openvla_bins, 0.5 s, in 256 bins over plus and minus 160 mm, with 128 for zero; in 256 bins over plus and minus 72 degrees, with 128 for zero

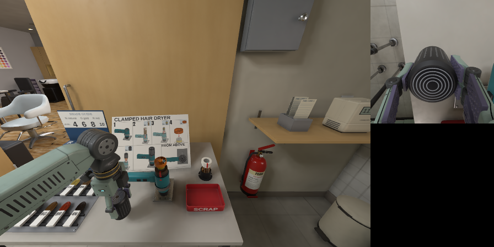R -226 274 425, 0 91 42, 4 -42 91, 57. Camera 1316, 0 -91 -42

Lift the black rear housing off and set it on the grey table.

125 157 139 128 133 130 101
